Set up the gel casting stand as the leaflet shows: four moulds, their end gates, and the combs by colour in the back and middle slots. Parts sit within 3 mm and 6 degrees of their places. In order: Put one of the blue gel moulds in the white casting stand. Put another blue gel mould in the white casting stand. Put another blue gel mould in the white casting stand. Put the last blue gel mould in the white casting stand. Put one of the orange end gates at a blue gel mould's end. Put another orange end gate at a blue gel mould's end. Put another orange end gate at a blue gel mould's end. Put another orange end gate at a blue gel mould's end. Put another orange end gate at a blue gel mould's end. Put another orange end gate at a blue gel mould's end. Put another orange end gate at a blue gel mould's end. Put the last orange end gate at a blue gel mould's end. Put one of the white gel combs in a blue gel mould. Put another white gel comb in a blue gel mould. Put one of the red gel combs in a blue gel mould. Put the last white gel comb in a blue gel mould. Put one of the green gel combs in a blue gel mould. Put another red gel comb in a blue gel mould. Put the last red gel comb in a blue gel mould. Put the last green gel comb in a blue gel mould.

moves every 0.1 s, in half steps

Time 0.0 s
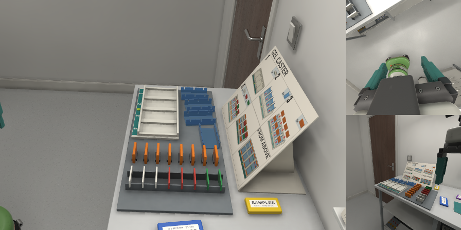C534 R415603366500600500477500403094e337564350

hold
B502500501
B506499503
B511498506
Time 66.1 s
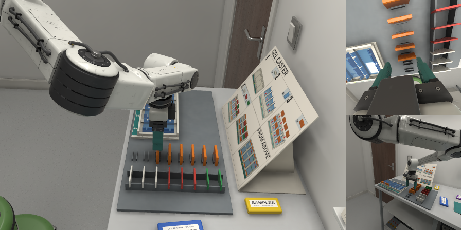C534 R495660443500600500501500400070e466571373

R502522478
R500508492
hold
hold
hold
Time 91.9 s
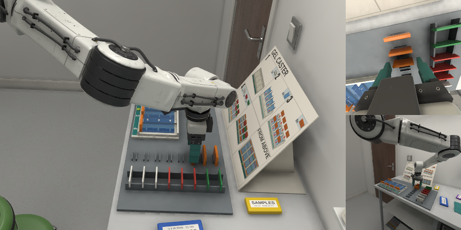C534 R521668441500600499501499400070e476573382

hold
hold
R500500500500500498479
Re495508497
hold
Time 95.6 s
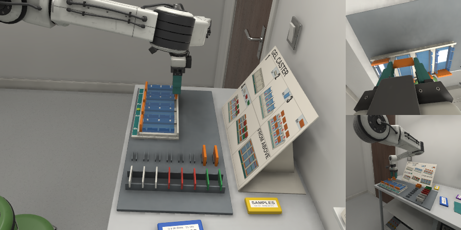C534 R508654512501600493501493400055e501571438

R500518500
R500536500
R496534499
R496518501500500500500
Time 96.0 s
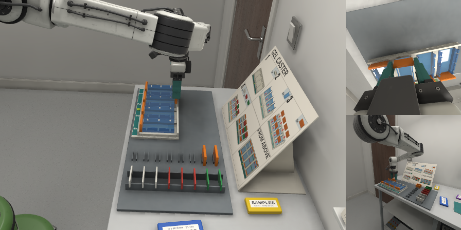C534 R507660512500600493501493400055e500574438

R498514501498500501500
R500520502496500501500
R499516504
R501508504500500498500
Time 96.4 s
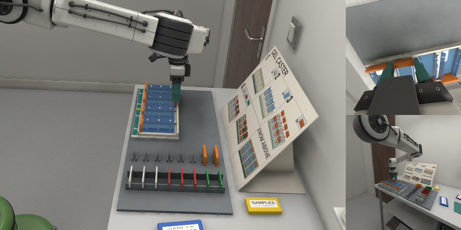C534 R507663512500600491501491400055e500576441

R501504502506500500500
R500506498512500501500
R499506496515500500500
R499504496511500499500
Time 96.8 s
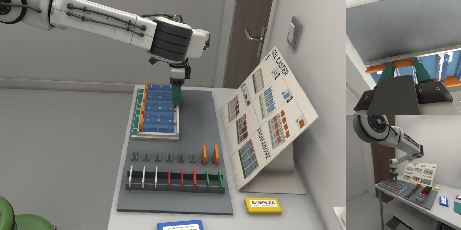C534 R507664512500600498501498400055e500577436

hold
hold
hold
R500500500500500500510
R500500500500500500509
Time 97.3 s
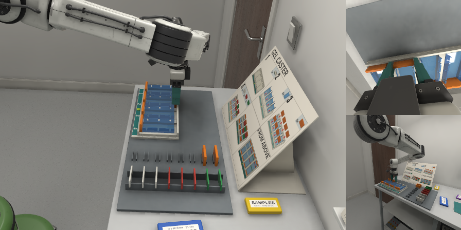C534 R507664512500600500501500400055e499578435

hold
hold
hold
hold
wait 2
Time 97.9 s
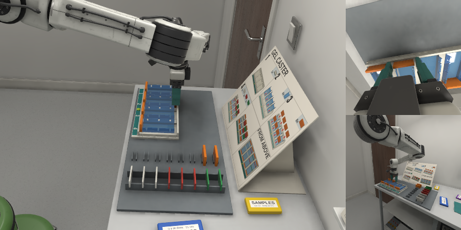C534 R507665512500600500501500400064e499578435

R500474500
R501452496500500500506
R506458477
R513480456
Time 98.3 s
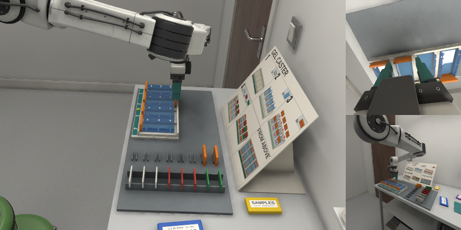C534 R508658510501600500501500400064e500574432

R520494429
R527498412e481496421
R530500400e475498413
R530500400
